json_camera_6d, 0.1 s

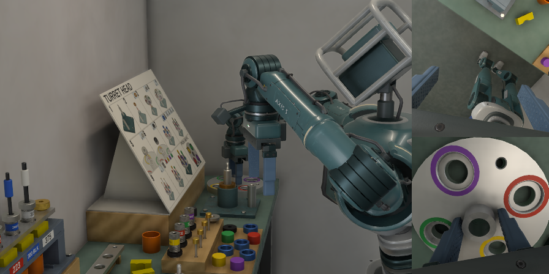R 99 139 2243, 1 97 24, 32 22 -92, 48. L 106 82 1287, 2 97 23, -16 -22 96, 110. Base. Camera 1670, -1 -97 -23
{"right": {"position": [0.099, 0.139, 2.243], "rotation": [0.948, -0.083, 0.308, 0.319, 0.224, -0.921], "gripper": 0.048}, "left": {"position": [0.106, 0.082, 1.287], "rotation": [-0.987, 0.051, -0.152, -0.159, -0.222, 0.962], "gripper": 0.110}, "base": [0.000, 0.000, 0.000]}

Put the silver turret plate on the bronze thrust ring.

{"right": {"position": [0.099, 0.139, 2.243], "rotation": [0.948, -0.083, 0.308, 0.319, 0.224, -0.921], "gripper": 0.030}, "left": {"position": [0.106, 0.082, 1.287], "rotation": [-0.987, 0.051, -0.152, -0.159, -0.222, 0.962], "gripper": 0.110}, "base": [0.000, 0.000, 0.000]}
